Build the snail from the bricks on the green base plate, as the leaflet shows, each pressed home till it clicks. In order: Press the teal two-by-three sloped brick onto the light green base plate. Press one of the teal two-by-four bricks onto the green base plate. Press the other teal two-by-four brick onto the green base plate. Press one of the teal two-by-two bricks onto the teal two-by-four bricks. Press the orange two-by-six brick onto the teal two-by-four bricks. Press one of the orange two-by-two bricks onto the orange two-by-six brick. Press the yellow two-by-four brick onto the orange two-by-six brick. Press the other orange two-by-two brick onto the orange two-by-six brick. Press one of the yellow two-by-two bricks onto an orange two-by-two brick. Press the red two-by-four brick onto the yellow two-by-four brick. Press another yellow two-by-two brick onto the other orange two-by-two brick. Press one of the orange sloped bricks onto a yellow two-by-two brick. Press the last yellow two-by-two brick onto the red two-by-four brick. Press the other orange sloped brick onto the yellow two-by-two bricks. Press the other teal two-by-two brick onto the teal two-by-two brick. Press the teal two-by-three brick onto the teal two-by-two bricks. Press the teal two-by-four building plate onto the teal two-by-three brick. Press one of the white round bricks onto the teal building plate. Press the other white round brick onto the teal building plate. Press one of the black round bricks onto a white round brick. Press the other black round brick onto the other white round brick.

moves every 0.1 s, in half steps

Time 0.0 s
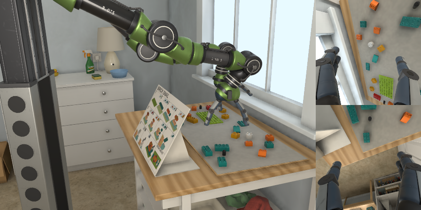C518 R563606522500600500600500498126t500425646i512574647m488574647e501522501 L587605588548588499412548502126t500575645i512426647m488426647e488543590

R495496498 L496498498
R504498502501500494500
R519502507503498484500
R543504517507488466500
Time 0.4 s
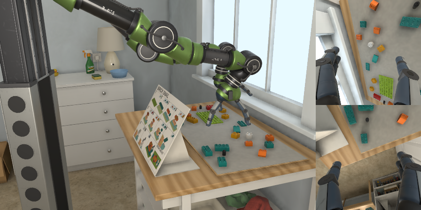C518 R565606522503600500600497498126t500425646i512574647m488574647e501522501 L587606588548588499412548502126t500575645i512426647m488426647e488543590

R565500530508474449500
R568490538508452440500
R551476543501430441500
R516462538489408453500
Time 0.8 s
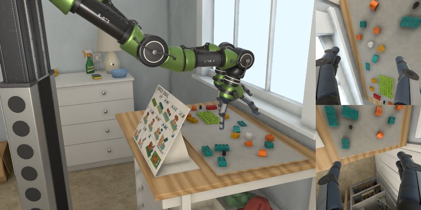C518 R577605529534593511590464526126t500425646i512574647m488574647e493533502 L587606588548588499412548502126t500575645i512426647m488426647e488543590

R476450529476392467500
R446440517463384479500
R426436508456382486500
R414428505449382492500
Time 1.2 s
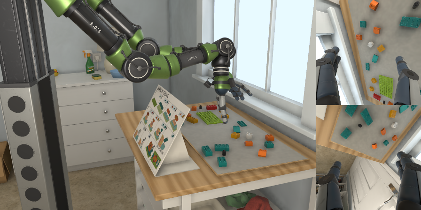C518 R569595533537591517547466581126t500425646i512574647m488574647e479546504 L587606588548588499412548502126t500575645i512426647m488426647e488543590

R403420500445382495500
R389416498444386497500
R370416496446390502500
R355426495453396507500
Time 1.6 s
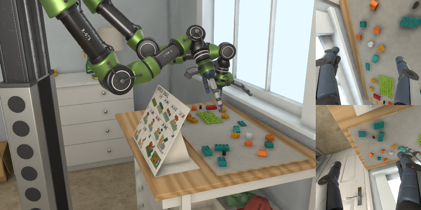C518 R550581533529595511484494599126t500425646i512574647m488574647e463556504 L587606588548588499412548502126t500575645i512426647m488426647e488543590

R346436495459406512500
R342454494467414515500
R340468493474420519500
R339484490479426521500
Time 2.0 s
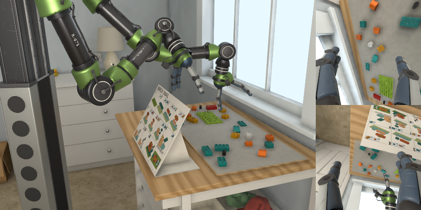C518 R524574532517598504439508579126t500425646i512574647m488574647e446563499 L586606588548588499412548502126t500575645i512426647m488426647e489543590

R340496489485432524500
R346504487489436524500
R357508485492440523500
R382508488493448519500
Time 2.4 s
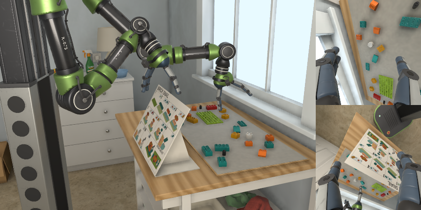C518 R499574529505600501414504551126t500425646i512574647m488574647e431567490 L586605588548588499412548502126t500575645i512426647m488426647e489543590

R414508491496458514500
R447506496498472508500
hold
hold
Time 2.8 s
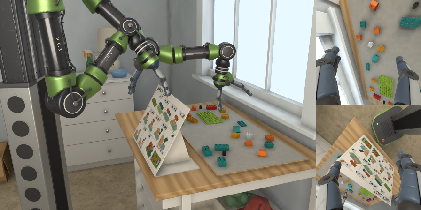C518 R491575528500600500407500537126t500425646i512574647m488574647e425568484 L586605588548588499412548502126t500575645i512426647m488426647e489543590

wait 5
R496498498
hold
R496498500
hold
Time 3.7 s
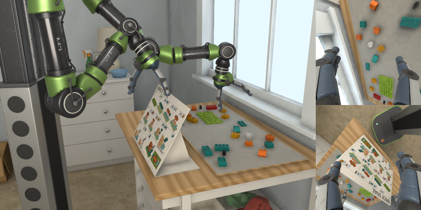C518 R490575528500600500407500536126t500425646i512574647m488574647e425568483 L587606588548588499412548502126t500575645i512426647m488426647e489543590

hold
hold
L489490499498484499500
L478480499493464497500
L457464498483434494500
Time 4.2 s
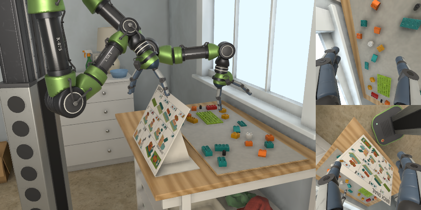C518 R490575528500600500407500536126t500425646i512574647m488574647e425568483 L586604588548588501413548495126t500575645i512426647m488426647e487544590

L436454500475406493500
R496498498 L408448500463388499500
L382450499455380506500
L359454499450382512500
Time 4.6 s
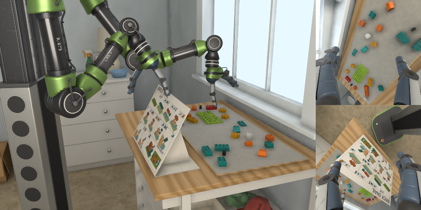C518 R490575528500600500407500536126t500425646i512574647m488574647e425568483 L573596588545588514434544439126t500575645i512426647m488426647e474554591

L345460502449386514500
R498500499 L337468505453398516500
L335474506459410517500
L344480505470424517500
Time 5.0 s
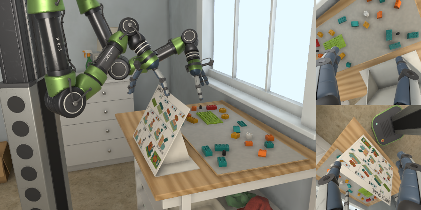C518 R490575528500600500407500536126t500425646i512574647m488574647e425568483 L546591589530595512481518404126t500575645i512426647m488426647e452564593

L358486508477438516500
L390490505484452510500
L423492504489462506500
L458494501495476502500
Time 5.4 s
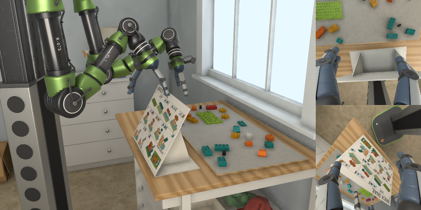C518 R490575528500600500407500536126t500425646i512574647m488574647e425568483 L526589590520598509512507401126t500575645i512426647m488426647e434568593

L480496500
hold
hold
hold
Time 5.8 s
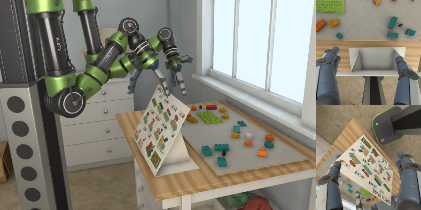C518 R490575528500600500407500536126t500425646i512574647m488574647e425568483 L524588590519598509517506402126t500575645i512426647m488426647e432568592

hold
hold
hold
L496498498
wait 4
B501502504
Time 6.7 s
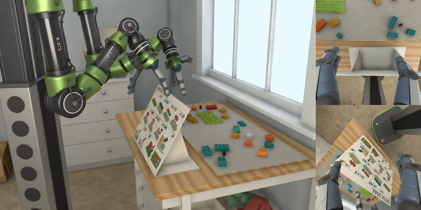C518 R490575528500600500407500536126t500425646i512574647m488574647e425568483 L524588590519598509517506402126t500575645i512426647m488426647e432568592

B503505512
B504509522
B506513531
B508517539
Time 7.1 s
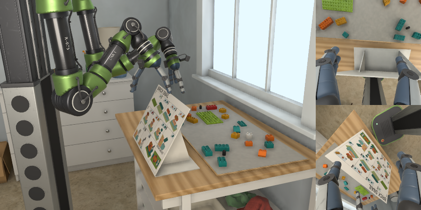C518 R493575538500600500404500529126t500425646i512574647m488574647e429568488 L522588602518598511524506403126t500575645i512426647m488426647e430568597

B510520547
B511523555
B511526561
B512528567
